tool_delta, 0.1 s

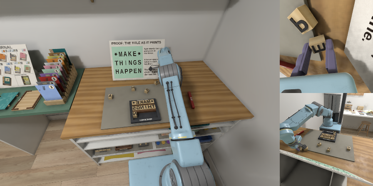R 170 592 717, -1 97 -24, -23 23 95, 30. Camera 620, 0 72 69, 100 0 0

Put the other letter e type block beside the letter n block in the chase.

R502490481495499500470
